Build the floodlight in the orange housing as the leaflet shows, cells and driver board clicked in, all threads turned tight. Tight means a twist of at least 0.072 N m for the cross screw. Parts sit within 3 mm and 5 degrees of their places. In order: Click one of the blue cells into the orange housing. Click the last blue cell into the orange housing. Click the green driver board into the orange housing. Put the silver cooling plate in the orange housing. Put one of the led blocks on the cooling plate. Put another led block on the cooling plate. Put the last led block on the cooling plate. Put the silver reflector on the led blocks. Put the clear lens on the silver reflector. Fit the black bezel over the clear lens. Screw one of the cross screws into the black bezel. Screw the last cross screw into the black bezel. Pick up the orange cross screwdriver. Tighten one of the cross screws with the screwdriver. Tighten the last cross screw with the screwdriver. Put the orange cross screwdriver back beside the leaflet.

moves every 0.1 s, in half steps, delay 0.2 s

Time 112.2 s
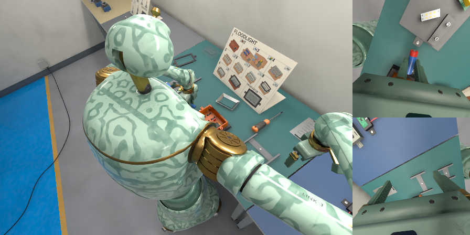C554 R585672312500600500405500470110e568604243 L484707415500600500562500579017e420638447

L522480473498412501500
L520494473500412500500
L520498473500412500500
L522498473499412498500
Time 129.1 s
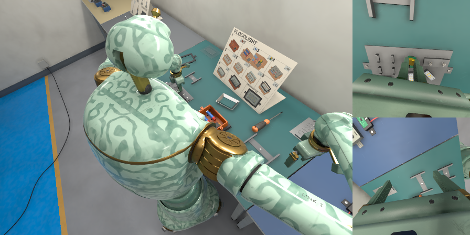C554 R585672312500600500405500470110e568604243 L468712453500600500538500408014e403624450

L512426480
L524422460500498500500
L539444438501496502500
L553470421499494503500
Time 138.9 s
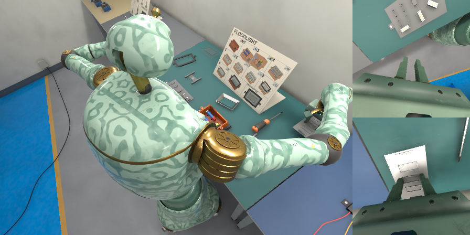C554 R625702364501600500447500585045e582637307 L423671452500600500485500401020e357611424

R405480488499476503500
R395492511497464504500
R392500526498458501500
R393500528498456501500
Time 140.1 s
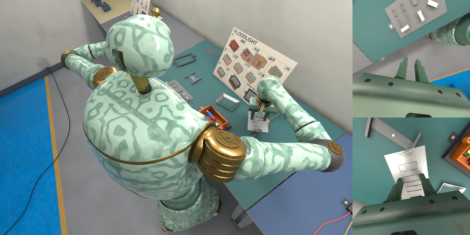C554 R563693374501600500402501520045e582638302 L423671452500600500485500401020e357611424

R394500527501456502500
R394500527501456502500
R394498527500456500500
R397498528500456500500e457520573
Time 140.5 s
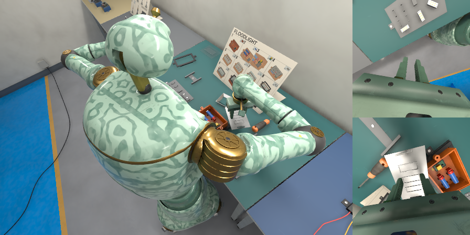C554 R540693381500600500401500487045e578641316 L423671452500600500485500401020e357611424

R401504526501458502500
R406514523501462502500
R441528516500476500500
R470538507501488502500
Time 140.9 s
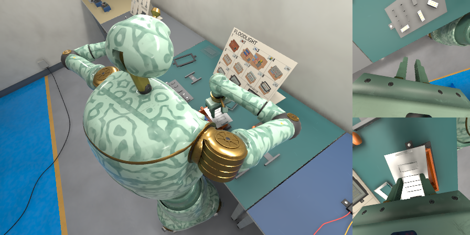C554 R518694387500600500411500455045e569645332 L423671452500600500485500401020e357611424

R489526501
hold
R502500499500500500500
hold
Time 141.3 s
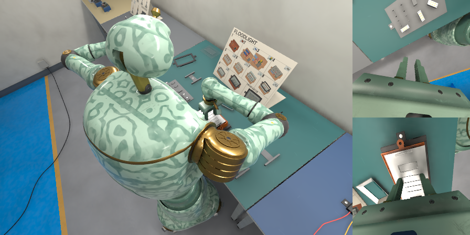C554 R511700388499600500415499448045e562650337 L423671452500600500485500401020e357611424

hold
hold
R503502501502498499500
R504506503
R504508503500498500500
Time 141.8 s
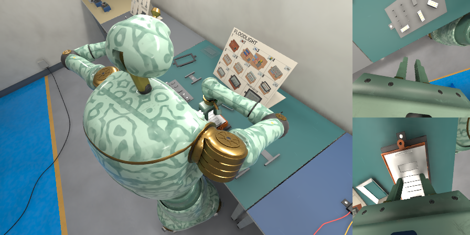C554 R512701388500600500415500447045e562650336 L423671452500600500485500401020e357611424

R500510500
R499508498
R500506500
R500506500
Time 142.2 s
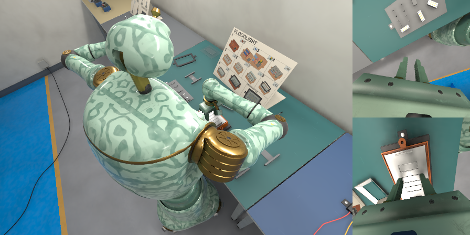C554 R512703389500600500416500446045e562651336 L423671452500600500485500401020e357611424

R500508500
R500510500
R500510500
R500510500
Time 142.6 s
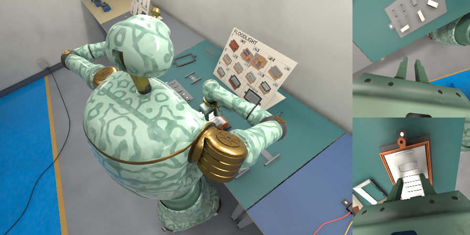C554 R512704389500600500416500446045e561652335 L423671452500600500485500401020e357611424

R499510498e493514495
R499506498
hold
R500500500
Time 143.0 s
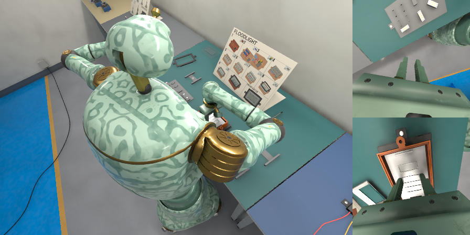C554 R512707389500600500416500446045e560655334 L423671452500600500485500401020e357611424

hold
R500500500500500500510
R500500500500500500507
hold
R499500498
hold
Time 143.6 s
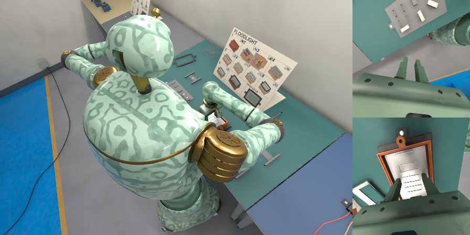C554 R512707389500600500416500446052e560655334 L423671452500600500485500401020e357611424

hold
R499472498 L517510493501518502506
R504446495 L537524485503540501500
R523436479500502500500 L554538478502560499500
R542438455500504500500 L565546472500572500500
R559452437498506501500 L570548469500576500500
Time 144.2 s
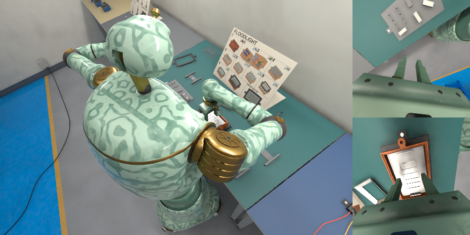C554 R512701389500600500416500446052e562651336 L427674451500600500471500404026e360611427

R569468426498508501500e556474418 L573550467502580499500e568502554
R572476423500508500500e549480406 L573550467502582499500
R574478422499508498500e545474401 L572548470502580499500
R574476422497508499500e537470396 L572552468500580500500
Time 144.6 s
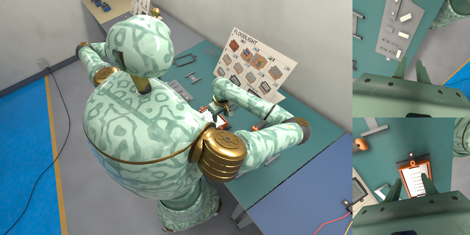C554 R524691376500600501413500450052e574643324 L442685444500600500423500436026e372611438

R574476422497508499500 L572552468500580500500
R574478422497508499500 L565554472502572499500
R573478420498508501500 L554556478501560497500
R574476422500508500500 L534552486501536497500
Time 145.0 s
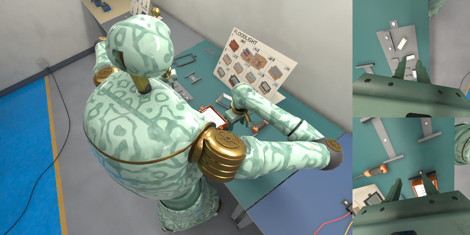C554 R540686360500600501410500456052e583637300 L457697438499600500400499492026e391615448

R572476423499508498500 L513542495502514499500
R572476423499508498500 L502524499
R572476423500508500500 L500506500499500498500
R574476422500508500500 L500498500
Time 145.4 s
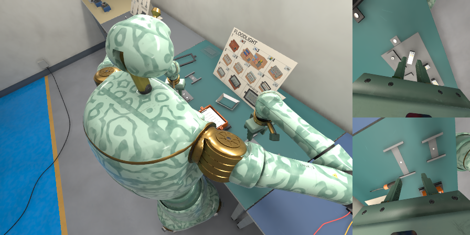C554 R556681342500600501408500461052e583627274 L465708434500600500402500522026e402622450

R575476424499508498500
R571478425497508499500
R569478426497506499500
R556482440500506500500
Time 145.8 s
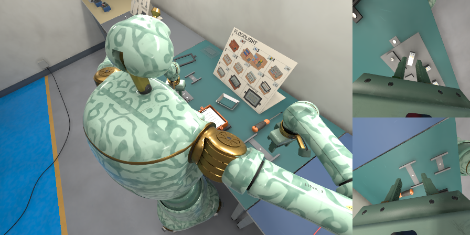C554 R570676327500600501406500466052e575613253 L465709434500600500402500522026e402622450

R541486458
R520492478499502498500
hold
R500500500
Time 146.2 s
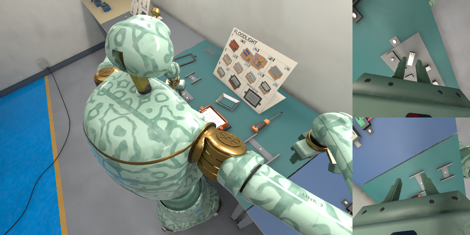C554 R585672312499600500404499471052e567604243 L465709434500600500402500522026e402622450

R500500500
L500502500
L500510500
L500518500
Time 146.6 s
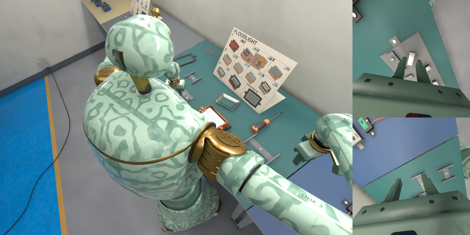C554 R586671311500600500404500471052e567603242 L465709434500600500402500522026e402622450

L499520498
L501518497
L500510500
L500504500
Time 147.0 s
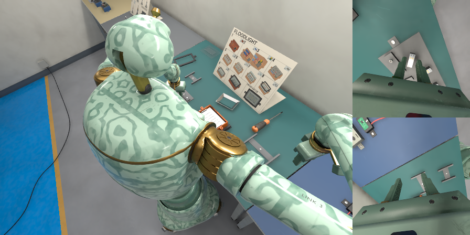C554 R586671311500600500404500471052e567603242 L465712434500600500402500521026e403624450

hold
hold
L498498501500500500474
hold
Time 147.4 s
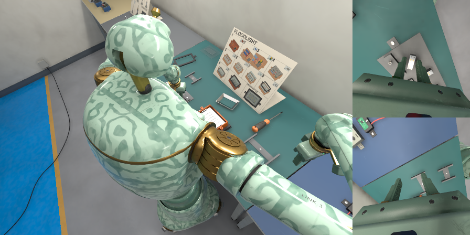C554 R586671311500600500404500471052e567603242 L465714434500600500402500522026e403625449

hold
hold
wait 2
L499474498
L501448497
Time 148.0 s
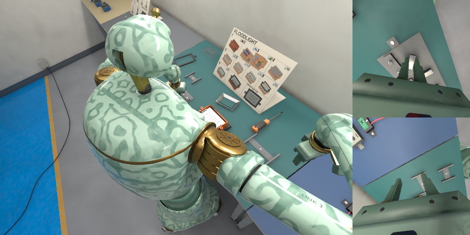C554 R586671311500600500404500471052e567603242 L465714434500600500402500522013e403625449

L505426493500502500500
L513414486501508502500
L536434465501520502500
L558462444498532501500
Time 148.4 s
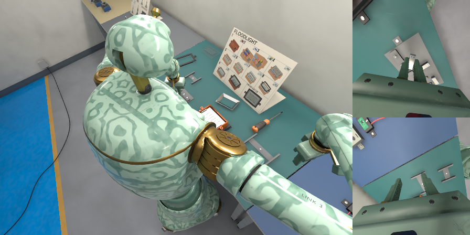C554 R586671311500600500404500471052e567603242 L466701433501600500403501523013e401620450

L571482430498540501500e599492511
L573494429500540500500
L574498426500542500500
L572500427499540498500
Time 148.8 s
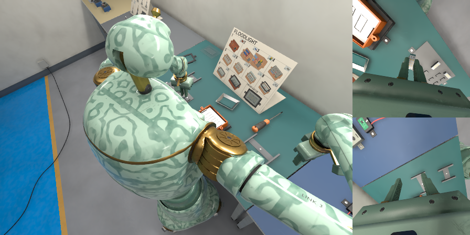C554 R586671311500600500404500471052e567603242 L479694421500600500411500546013e414616452

L573500429499540498500
L573500429500542500500
L569508434500538500500
L563518439499534498500
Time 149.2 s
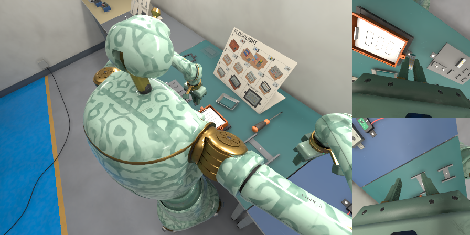C554 R586671311500600500404500471052e567603242 L495694406500600500430500571013e438618449

L540530460499522498500
L517538484499510498500
L503526496
hold
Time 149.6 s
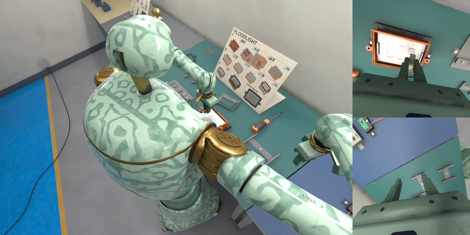C554 R586671311500600500404500471052e567603242 L506698395499600500446500584013e455622442

L500500500
hold
L498500501
L498504501
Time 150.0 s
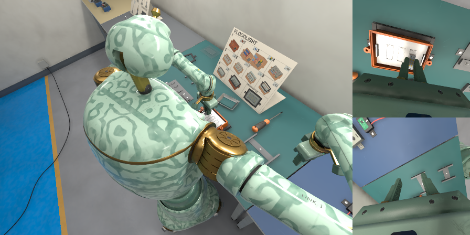C554 R586671311500600500404500471052e567603242 L507701395500600500447500585013e455625441

L497510499
L497510499
L498510501502500499500
L500510500
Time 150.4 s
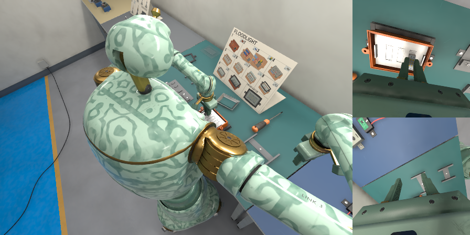C554 R586671311500600500404500471052e567603242 L506703395500600500447500585013e455626441

L499510498
L499510498
L500508500
L500504500
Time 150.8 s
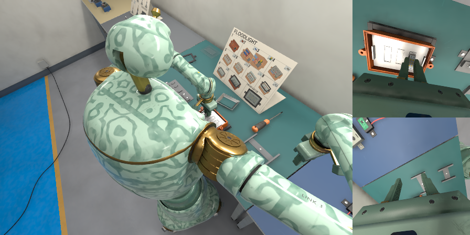C554 R586671311500600500404500471052e567603242 L506705395500600500447500585013e455628441

L500502500
L500502500
hold
hold
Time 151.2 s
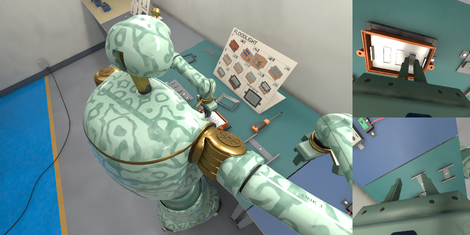C554 R586671311500600500404500471052e567603242 L506706395500600500447500585013e455629440

L498500501500500500510
L498500501500500500506
hold
hold
hold
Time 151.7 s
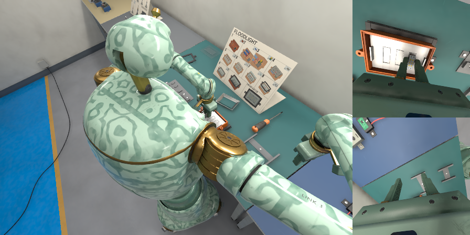C554 R586671311500600500404500471052e567603242 L506706395500600500447500585019e455629440

hold
L499474498
L496448502500496500533
L476444522500478500500
L451456544500456500500
L434476563498440501500
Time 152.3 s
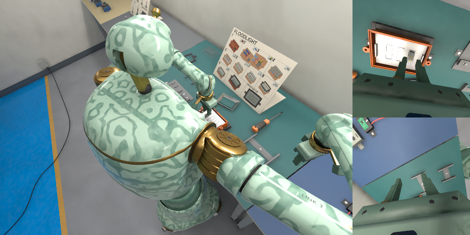C554 R586671311500600500404500471052e567603242 L505699395501600500444500583040e455625442

L425492572498430501500
L423500573500428500500
L422500571500428500500
L422500574500428500500
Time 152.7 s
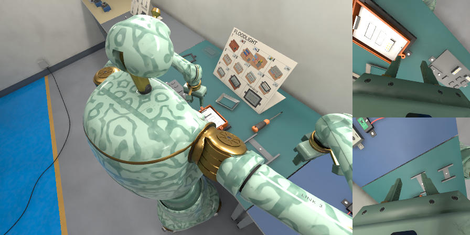C554 R586671312500600500404500471052e567603242 L491695409501600500413501549052e438618449

L422500574499428503500
L422500574499428503500
L423502573500428500500
L424506570500430500500
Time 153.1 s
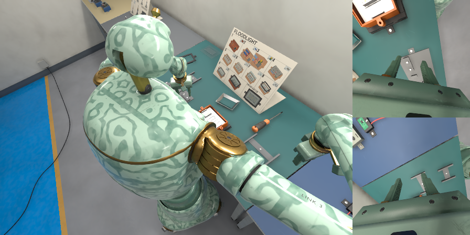C554 R586671311500600500404500471052e567603242 L474695425500600500400500496052e414615452

L427512567501434502500
L443534554501448502500
L462554539500464500500
L479558520500482500500
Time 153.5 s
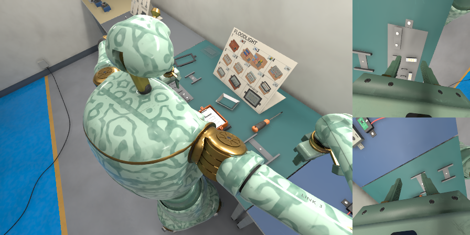C554 R585671311500600500404500471052e567603242 L458697440500600500415500447052e393614448

L492548506501494502500
L498526501
L500508500502500499500
hold
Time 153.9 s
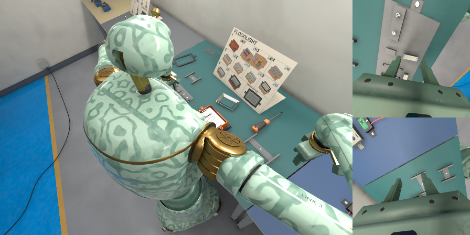C554 R586671311500600500404500471052e567603242 L454709444499600500423499437052e391619447

hold
L502508499
L504518498
L504522498
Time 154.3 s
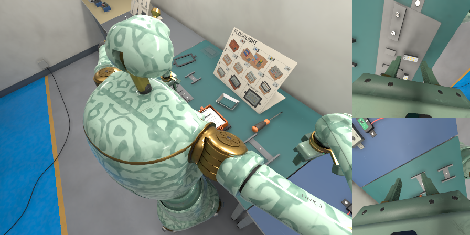C554 R586671311500600500404500471052e567603242 L454709444500600500423500437052e391619447

L502520499
hold
hold
hold
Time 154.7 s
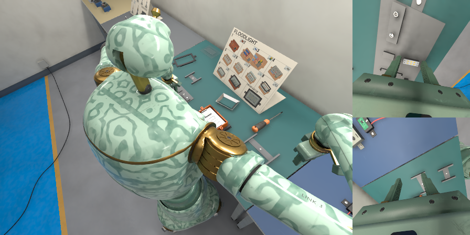C554 R586671311500600500404500471052e567603242 L455714444500600500422500437052e393621448

L500500500500500500460
L500500500500500500460
L500500500500500500460
L500500500500500500490
L499500498500500500490
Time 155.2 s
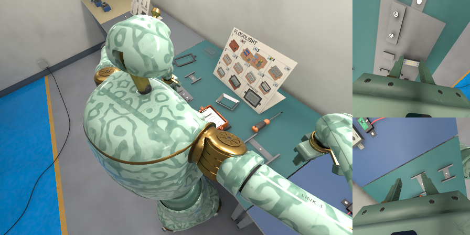C554 R586671311500600500404500471052e567603242 L455714444500600500422500437039e393622448

L497500499500500500490
hold
L500500500
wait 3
L500476500
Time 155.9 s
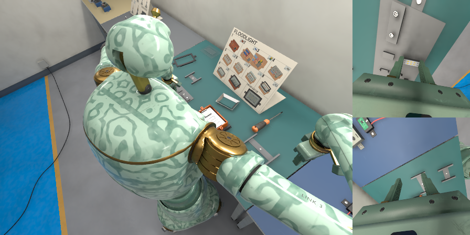C554 R586671311500600500404500471052e567603242 L455714444500600500422500437039e393622448

L501448497
L506426490
L516418480498502501500e502464504
L538432461498504501500
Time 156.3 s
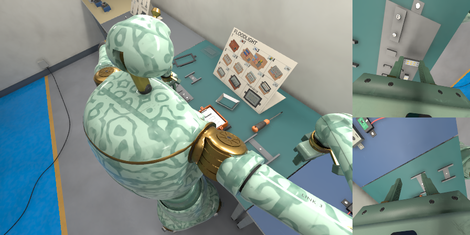C554 R586671312500600500404500471052e567603242 L455706443500600501422501437039e391619447

L557458442
L567480430500504500500
L570494428500506500500
L572498427
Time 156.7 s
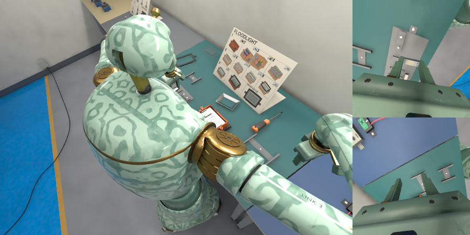C554 R586671311500600500404500471052e567603242 L465694434500600500421500438039e397614450

L569498426499504498500
L569500426499504498500
L569500426498504501500
L569498426498506501500
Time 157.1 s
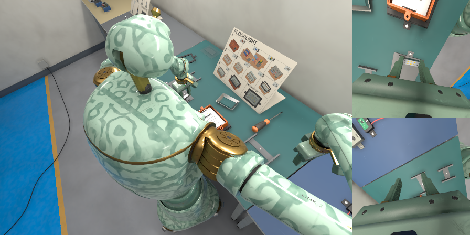C554 R586671311500600500404500471052e567603242 L480694418500600501419500441039e418615452

L570498428
L569498429499504498500
L569500429499504498500
L566510433499504498500
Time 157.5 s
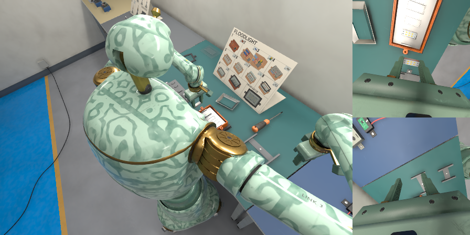C554 R586671311500600500404500471052e567603242 L496694402499600500417499444039e442616448

L559520441501504497500
L538530461
L516536483499502498500
L503526496
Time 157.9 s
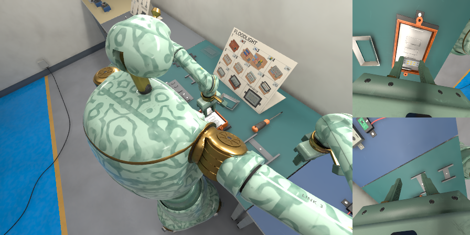C554 R586671311500600500404500471052e567603242 L509697388499600500416500446039e461618439

hold
hold
hold
L498502501
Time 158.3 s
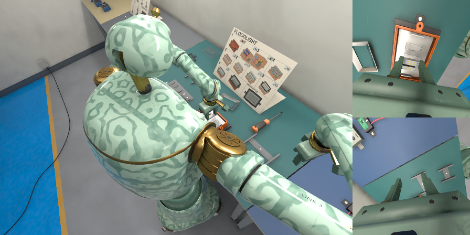C554 R586671312500600500404500471052e567603242 L510701387500600500415500447039e463622437

L499506503
L501510502
L500512500
L498510501
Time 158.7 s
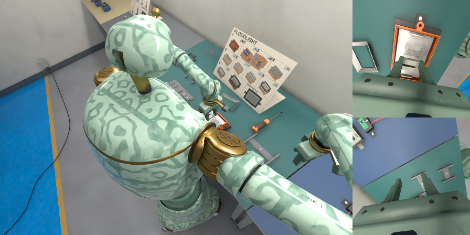C554 R586671311500600500404500471052e567603242 L510702388500600500415500447039e463623437

L499510503
L500510500
L500508500
L500506500
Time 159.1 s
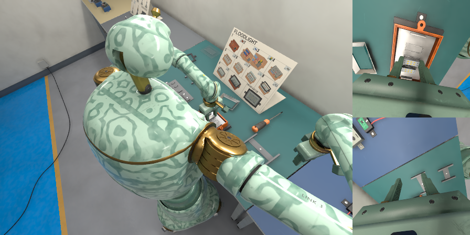C554 R586671311500600500404500471052e567603242 L510705388500600500415500447039e463625436

hold
L499502498
hold
L498500501
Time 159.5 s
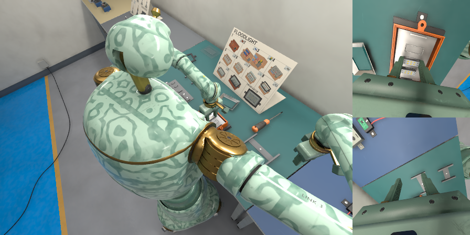C554 R586671311500600500404500471052e567603242 L510706388500600500415500447039e463626436

hold
L500500500
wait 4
L500500500500500500510
L500500500500500500507
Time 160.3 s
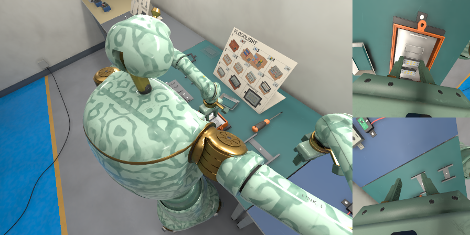C554 R586671311500600500404500471052e567603242 L510706388500600500415500447039e463626436

hold
L497498499
hold
hold
